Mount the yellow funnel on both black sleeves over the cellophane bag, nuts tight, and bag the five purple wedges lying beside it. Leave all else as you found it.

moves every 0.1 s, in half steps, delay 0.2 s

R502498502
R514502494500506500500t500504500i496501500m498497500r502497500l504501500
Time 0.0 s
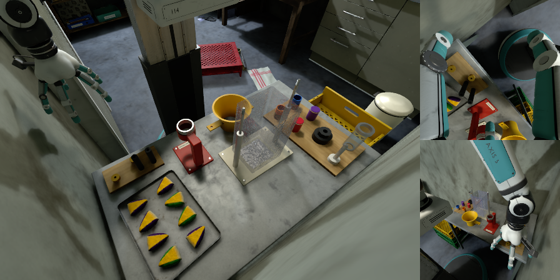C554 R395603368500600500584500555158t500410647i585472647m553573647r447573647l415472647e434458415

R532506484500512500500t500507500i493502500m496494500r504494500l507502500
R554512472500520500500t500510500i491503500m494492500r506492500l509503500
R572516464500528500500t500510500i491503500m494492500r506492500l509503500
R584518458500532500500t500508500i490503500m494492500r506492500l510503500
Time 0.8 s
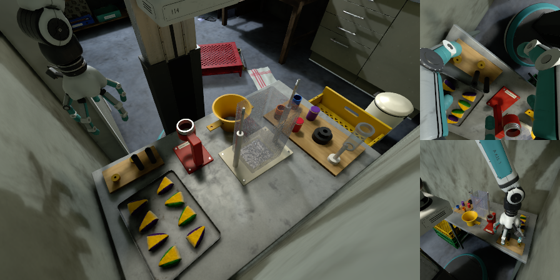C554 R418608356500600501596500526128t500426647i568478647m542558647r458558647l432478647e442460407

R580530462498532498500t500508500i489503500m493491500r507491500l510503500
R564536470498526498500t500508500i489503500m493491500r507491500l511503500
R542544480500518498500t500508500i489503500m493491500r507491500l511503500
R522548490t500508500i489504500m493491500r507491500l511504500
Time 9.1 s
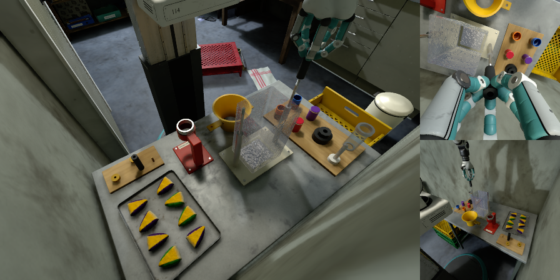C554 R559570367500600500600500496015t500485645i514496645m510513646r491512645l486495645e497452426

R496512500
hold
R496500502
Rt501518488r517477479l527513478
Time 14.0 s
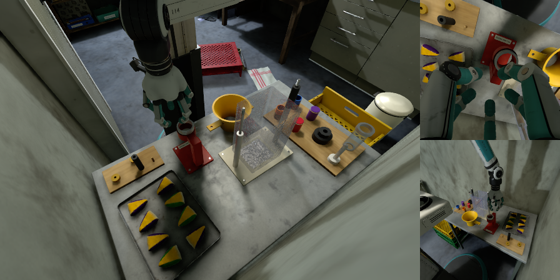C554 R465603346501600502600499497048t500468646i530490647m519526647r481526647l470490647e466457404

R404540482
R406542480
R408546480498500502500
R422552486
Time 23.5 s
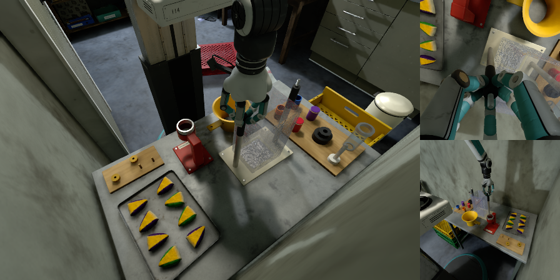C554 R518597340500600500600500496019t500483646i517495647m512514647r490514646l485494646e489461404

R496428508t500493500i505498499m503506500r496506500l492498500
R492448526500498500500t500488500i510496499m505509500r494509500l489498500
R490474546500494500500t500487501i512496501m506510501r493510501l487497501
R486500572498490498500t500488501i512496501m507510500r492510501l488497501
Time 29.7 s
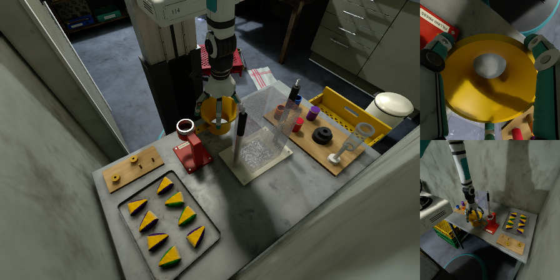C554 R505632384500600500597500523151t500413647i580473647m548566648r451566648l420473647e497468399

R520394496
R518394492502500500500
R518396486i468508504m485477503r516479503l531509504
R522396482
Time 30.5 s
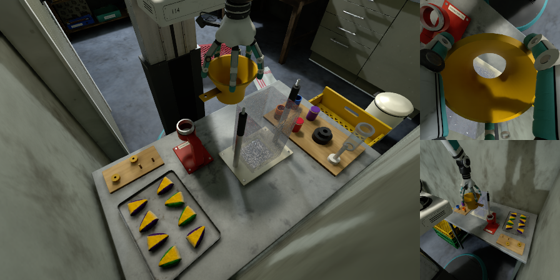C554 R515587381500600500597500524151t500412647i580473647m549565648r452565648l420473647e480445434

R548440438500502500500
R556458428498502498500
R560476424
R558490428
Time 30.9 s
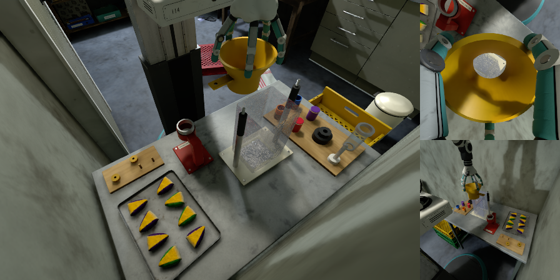C554 R524570371499600501597501522151t500412647i580473647m549565648r452565648l420473647e479445436

R548506444t500517504i467508504m486478503r514480503l531508504
R536512464
R516508484
R502500496
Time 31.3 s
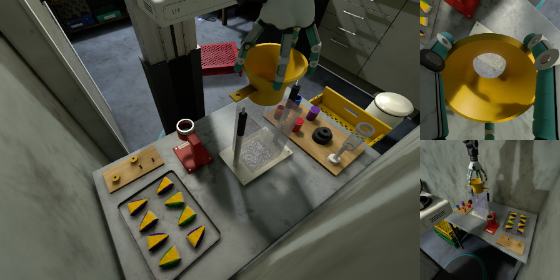C554 R537568355500600501598500522151t500412647i580473647m549565648r452565648l420473647e488449425

hold
hold
R498504502498500500500
R500510502498502500500i467507504l532507504
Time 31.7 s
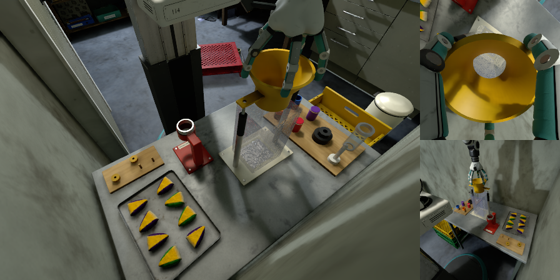C554 R539570353500600500598500522151t500412647i580473647m549565648r452565648l420473647e490451423

R500514502
R498512502
R496512502
R496510500i466507504m487478503r513481503
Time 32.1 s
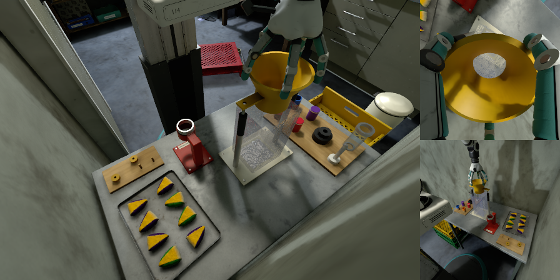C554 R540572353500600499598500521151t500412647i580472647m549565648r452565648l420472647e490451422

R496508500
R496506500
hold
hold
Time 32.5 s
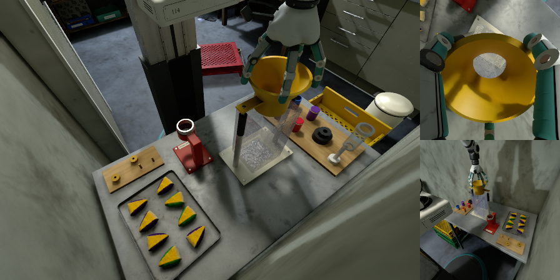C554 R539575353500600499598500521151t500412647i580472647m549565648r452565648l420472647e491452421

R498498502
hold
Rt501519504i466506504m487479503r512482503l532507504
hold
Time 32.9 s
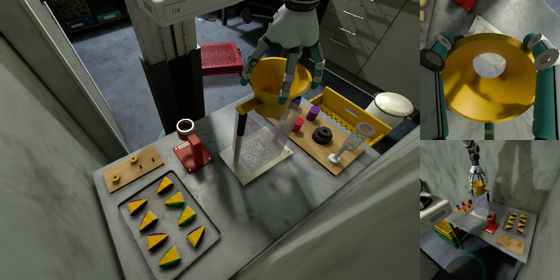C554 R540576353500600499598500521151t500412647i580472647m549565648r452565648l420472647e491452421

R496500500
R496504500
R496508500
R496508500
R498508502
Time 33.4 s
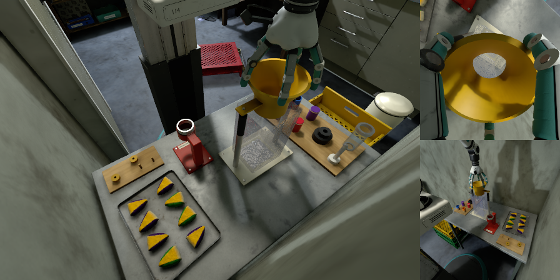C554 R539577353500600499598500521151t500412647i580472647m549565648r452565648l420472647e492453420

R498508502
R496506500
R496506500t501519504i465506504r511483503l533506504
R496504502
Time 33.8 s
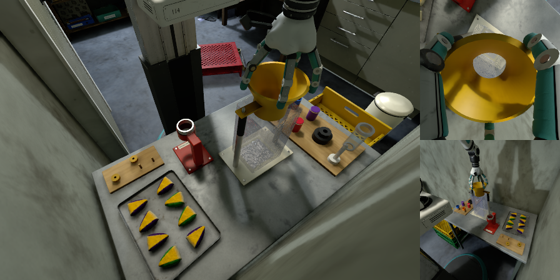C554 R540579353500600500598500521151t500412647i580472647m549565648r451565648l420472647e492453419

R498506502
hold
R496498500
Rt501520504m488480503
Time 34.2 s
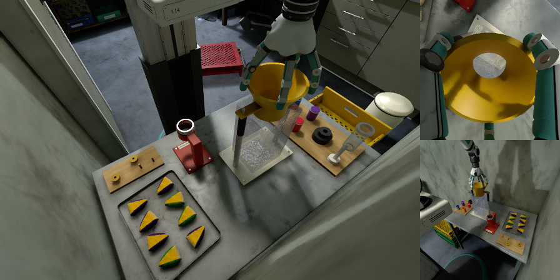C554 R539580353500600499598500521150t500412646i580472647m549564648r451565648l420472647e493454419

R498496502
hold
hold
hold
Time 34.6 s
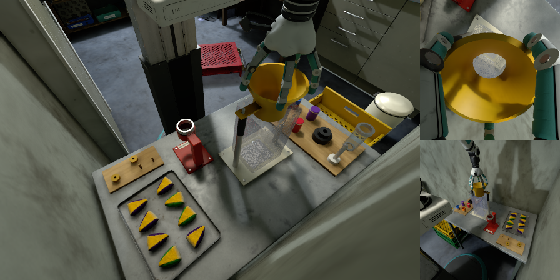C554 R539579353500600500598500521150t500412646i580472647m549564648r451565648l420472647e493454419

R498498502498504500500
R500500504500506500500t501520505r510484503l533506504
R500500502500502500500t501519505m488481503
R496500498500496500500
R492500498500494500500t501521505r509484503l534505504
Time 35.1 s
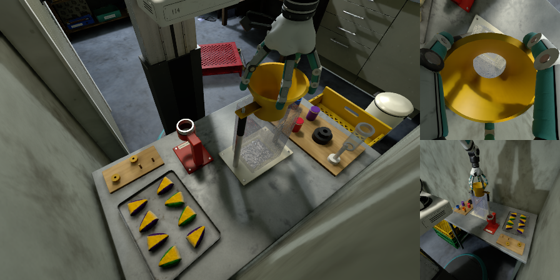C554 R540579354500600499598500520150t500412646i580471647m549564648r452565648l420472647e493453419

R490500498500494502500
R494498498498502500500
R494498498498510500500t501521504i464504504r510485503
R496496500498506500500
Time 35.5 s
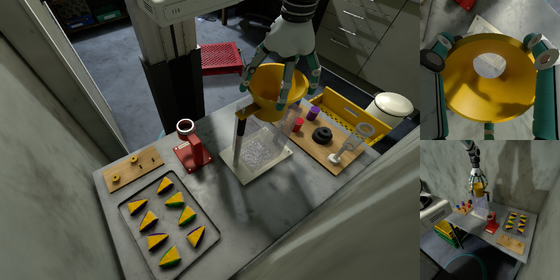C554 R539580353500600500597500523151t500412647i580473647m548565648r451565648l421472647e493454419

R500496502500498500500t501520504i464505504
R502498504500494500500t501518504i464506504
R502498504500492500500t501519504
R500498502498498500500t501520504
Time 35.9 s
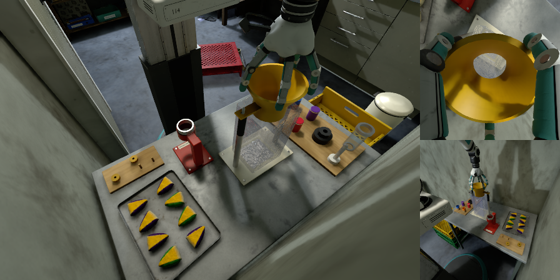C554 R539580353500600500598500521151t500413647i580472647m549565648r452565648l421472647e493454419

R496498498498504500500t501521504i464504504m490480503
R496500498500504500500
Rt501520504r509485503
R496500500t501519504i464505504
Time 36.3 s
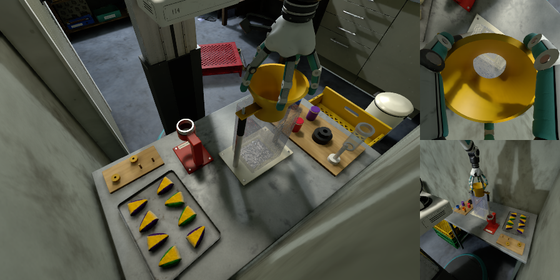C554 R540580354500600499598500522151t500412647i580472647m549565648r451565648l421472647e493454419

Rt501520505
hold
Rt501521505
Rt501518505i470506505m491484503r508486503l527505504
Rt501514504i479503505m492487503r506489503l519502504
Rt501510503i500498501m496494503r502496502l500497501
Rt500502501i513496495m500502501r498504500l486496495
Rt500499500i525494488m503507499r497506499l469492482
Ri522495488r497506499
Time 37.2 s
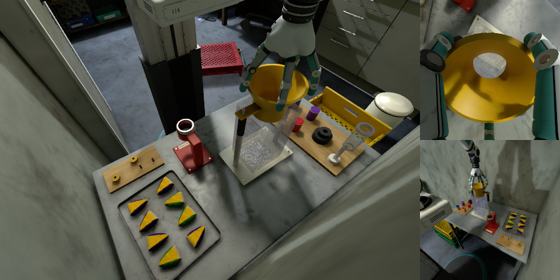C554 R539580353499600499598501521152t500412647i582471647m549565648r451565648l419471647e493454418

Rt500499500m502504499r498504499l483497489
Ri510497492l492498494
Ri508498493
R496494502t500502500m499499500r501499500
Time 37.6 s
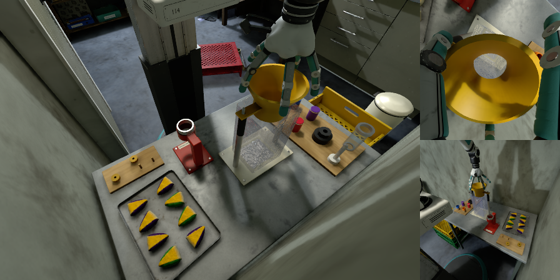C554 R539581353500600500598500521158t500410647i605466636m552572647r447572647l391464632e493454418

R496474502t500505500m497496500r503496500
R496452500t500508500m495493500r505493500
R494440500t500505500m494492499r506492499
R486444500500502498500t500496499m494492499r506492499
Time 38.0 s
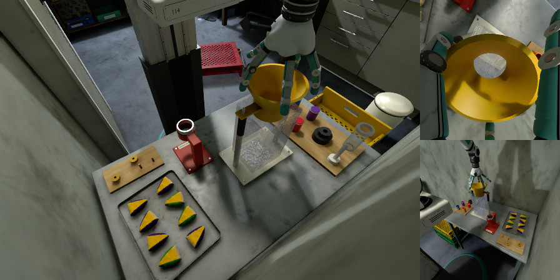C554 R539579353500600499598500521158t500412647i609465633m551571647r449571647l387463629e492453419

R466460498502506498500t500494500m494492500r506492500
R444480498502508498500m494492500r506492500
R422500496502512496500m494491500r506491500
R404512496504516496500m493491500r507491500
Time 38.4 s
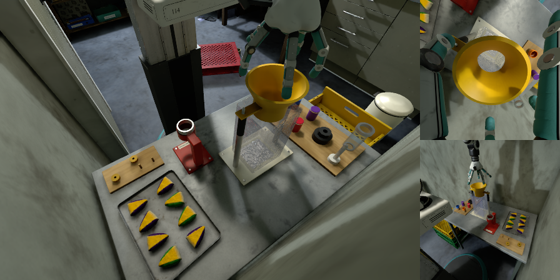C554 R536568353501600500598499519141t500413646i608465633m544560646r456560647l387463629e487450424

R396520496504518496500m493491500r507491500
R396526496504520496500m493491500r507491500
R398532496504520496500m493491500r507491500
R400538494502520498500m493490500r507491500
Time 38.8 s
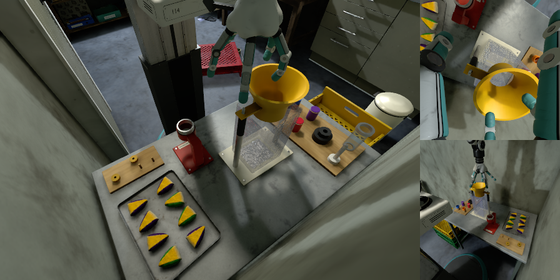C554 R517570352504600502600496508125t500411647i608465633m536550646r464550647l387463629e480448426

R402544494502524500500m493490500r507490500
R406548494502526502500m493490500r507490500
R408552494500528502500t500505501m500499500r500499500
R410554494500528502500t500516501i503499497m498498499r502497499l501501501
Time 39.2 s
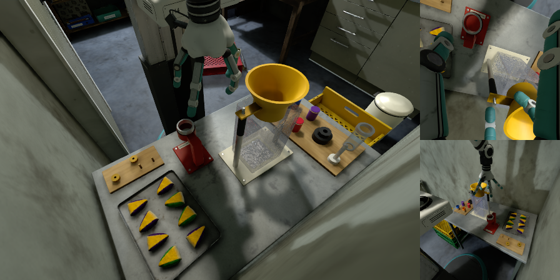C554 R496578351507600503599493492106t500411647i608465633m528538647r472539647l387463629e474448423

R410556496502530504500t500510500i504498496m499499500r501498500l500501500
R410556494500530504500t500508499m497496500r503496500
R410556494500528502500t500506498r503496500l499500499
R412556494500528502500t500509499m498497500
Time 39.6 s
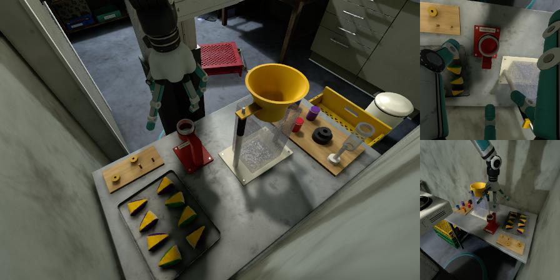C554 R477590349506600504595495470091t500424648i608465633m525534646r475534646l388464630e469451415

R414556494500528504500t500510500
R414560496500526504500t500510500
R416564498498524504500t500511500
R420568498498522504500t500511500
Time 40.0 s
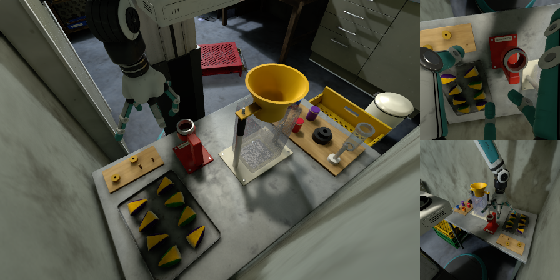C554 R455605347506600503586497449077t500434647i610464632m522531646r478530646l387464629e458460402

R424570498498522506500t500511500
R428572500500520506500t500511500
R430574502498518506500t500511500
R434578502498516506500t500511500
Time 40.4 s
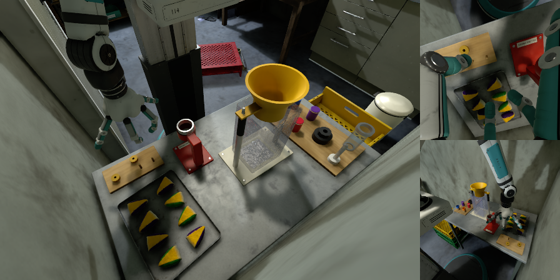C554 R440618347504600501577498436069t500447647i610464632m522530646r478530646l387464629e451467395

R446580502498514504500t500502500m499499500r501499500
R460580502498510502500t500505499i502500499m496495499r503495499l503500502
R478572502498506502500t500502500i503499497m500500501r500501500l500499500
R494556502m501501500r499501500
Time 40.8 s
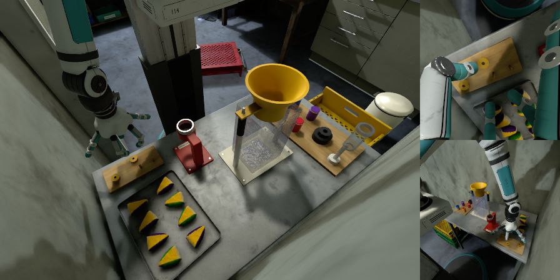C554 R426635346501600501569500427061t500459647i610464632m522530646r478530646l387464629e441480386

R500530502t500505499i500500499m499498499r501498499l501500501
Rt500502500i501500499m501501500r499501500l500501500
hold
Rl499500499
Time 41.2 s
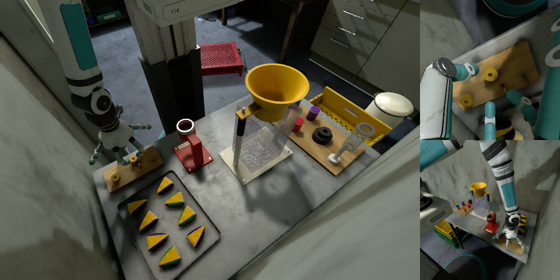C554 R423648346500600500567500425057t500462646i612463630m521529646r479529646l387463629e437491381

hold
hold
R502498504
R504498504
hold
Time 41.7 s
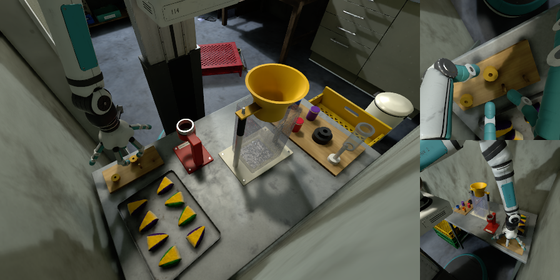C554 R423648346500600500567500425058t500463646i613463629m521530646r478530646l388464629e437491381

hold
hold
R500520504t500503500m498497500r502498500
R500542504t500507500m496495500r504495500
R500552504t500509500m494492500r505493500
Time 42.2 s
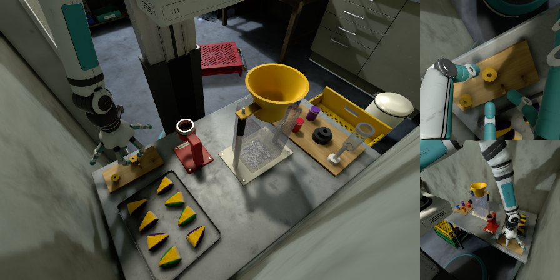C554 R423648346500600500567500425058t500463646i613463629m521530646r478530646l388464629e437490381

R500548500t500510500m494491500r506491500
R500530502t500511500m493490500r507491500
Rt500504500m499498500r502498500
Rt500505498i498501502m497496498r502497498l501500501
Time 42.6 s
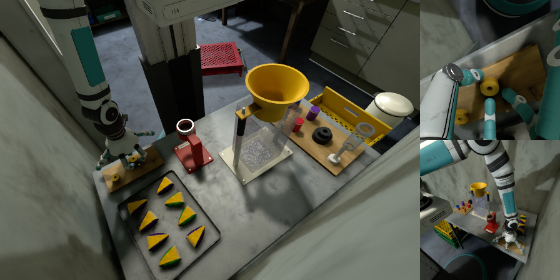C554 R423659347500600500567500425037t500474647i613463629m515521647r484522646l388464629e436499378

Rt500501500i500501500m499498500r501499500l499500500
Rt500504500i501500500m497497500r502497500
Rt500498501m501501500
Rt500501500m500499500
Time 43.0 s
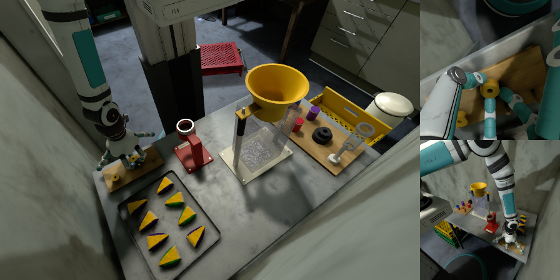C554 R423659347500600500567500425028t500478647i612464629m513518647r487518646l387464629e435500377

Rt500505497i498500502m497495497r502498498l501500500
Rt500510495i494502505m494492496r504495497l504501503
Rt500508496m495494496r503496497l506502505
R502494502i494502505m495493496r504495497l506502504
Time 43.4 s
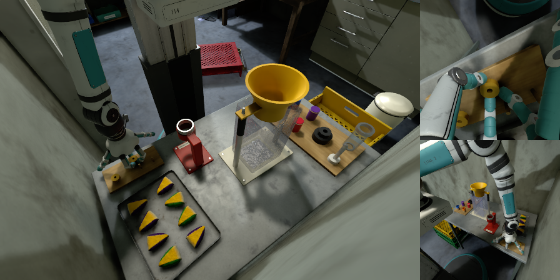C554 R423660347500600500567500425025t500480646i611464631m512517646r488517646l392465633e435500377

R502472502t500507497i494502505l504501503
R504446502i494502505m496493497
R518422504i494502504
R536410510t500508496i494502504l499500499
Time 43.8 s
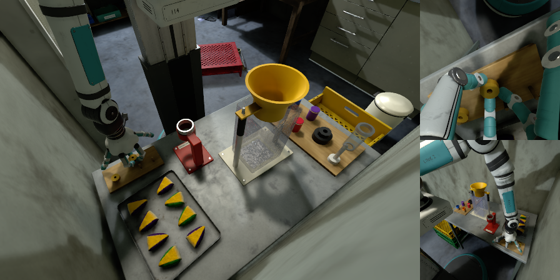C554 R423656347500600500567500425024t500480646i605466636m511517646r488516645l401468640e436498378

R554406510t500509495i493502504m495492495r505494496
R566410512t500511495i493502504m494491495r505493496
R572414514i494502504r506493496
R574416514t500511495i494502503m494491495
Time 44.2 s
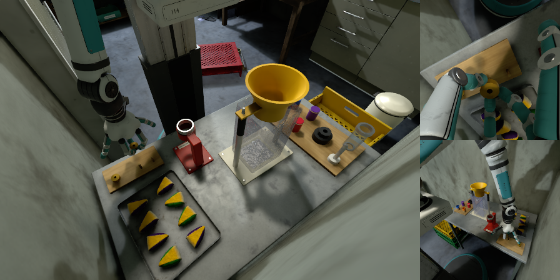C554 R432637348500600500567500426024t500480646i597469641m512516646r488516645l404469642e443482384

R576418514502502498500t500511494i496501502
R576420516
R578422516
R580424518500498498500
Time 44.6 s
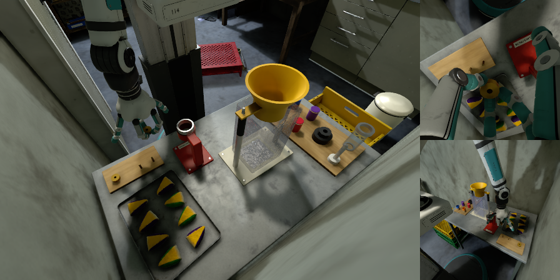C554 R450617351500600500566500425024t500481646i590471645m511517646r488516645l404469643e458464397

R584428520500496498500
R588432522500494500500
R590436522502494500500
R592440522502494498500
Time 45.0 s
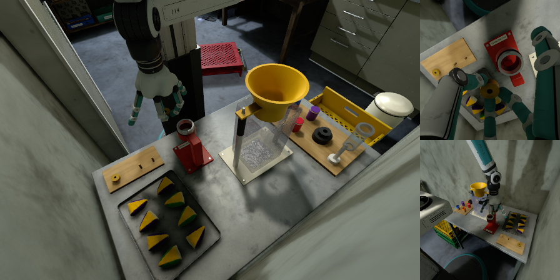C554 R466603354500600500567500426024t500481646i590471645m511517646r488516645l404469643e465455407

R592440522
R590440522500494498500i499500500m493490494l496498497
R590442522500494498500
R592442522500494498500
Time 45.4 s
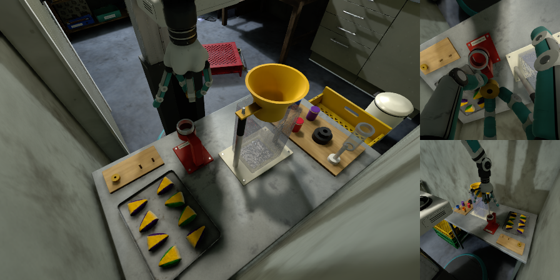C554 R486590359500600500570500429024t500481646i590471645m511517646r488516645l404469643e473449421

R594444522500494498500
R596446522502494498500
R598452520502494498500
R602462516500496498500
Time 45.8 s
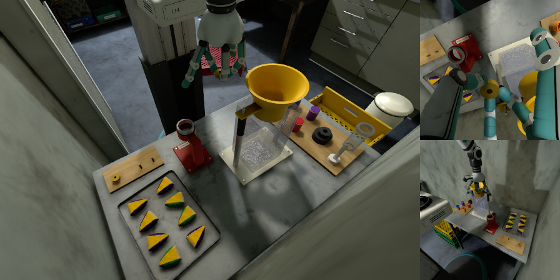C554 R509577365500600500574500432024t500481646i589471645m511517646r488516645l404469643e477445433

R606476514500496498500
R608486514
R608494512500496500500
R608500510
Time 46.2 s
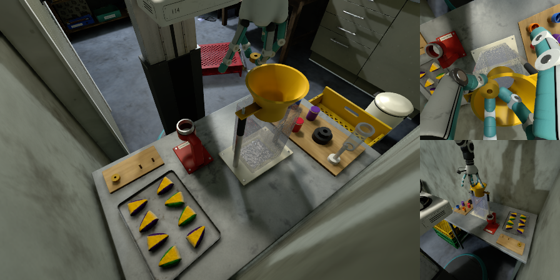C554 R530571368500600500576500435024t500481646i589471645m511517646r488516645l404469643e481445434

R604506508500496498500
R594510506
R568520500
R540528492
